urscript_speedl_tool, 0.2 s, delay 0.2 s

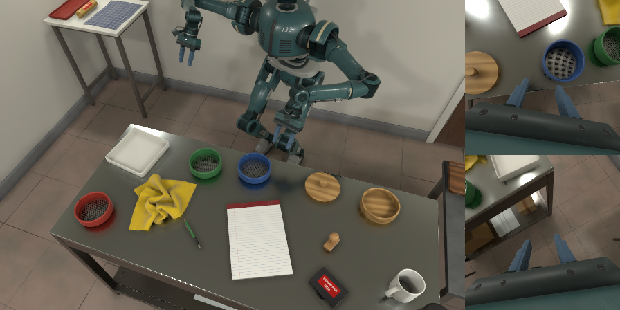R -273 960 1364, -28 89 -37, -80 0 61, 45. L 152 1023 883, -28 88 -37, -78 1 62, 53. Base. Camera 1162, -4 78 63, 100 5 0

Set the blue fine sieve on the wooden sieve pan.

speedl(in_tool([0.000, 0.000, 0.000, 0.00, 0.00, 0.00]), a=5) # right
rq_move(150) # right
speedl(in_tool([0.115, -0.012, 0.156, -0.04, 0.02, 0.02]), a=5) # left
rq_move(177) # left
set_base([0.000, 0.000, 0.00])
